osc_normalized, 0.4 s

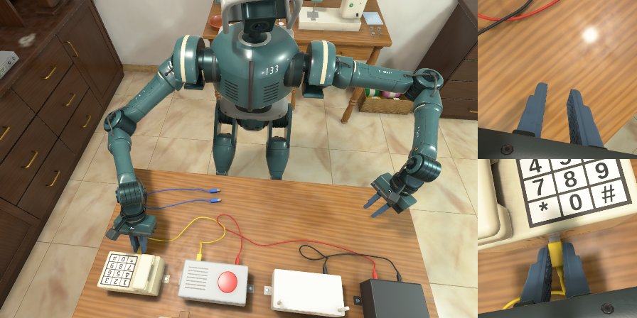R 601 -308 50, 48 -1 -88, -2 -100 0, 14. L 418 414 92, 20 -31 -93, -82 -57 1, 24. Base. Camera 790 43 888, -55 -8 -83, -11 99 -2

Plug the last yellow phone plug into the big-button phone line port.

[-0.053, 0.001, 0.002, 0.000, 0.000, 0.000, 1.00, 0.000, 0.000, 0.000, 0.000, 0.000, 0.000, 0.57, 0.002, 0.000, 0.001]
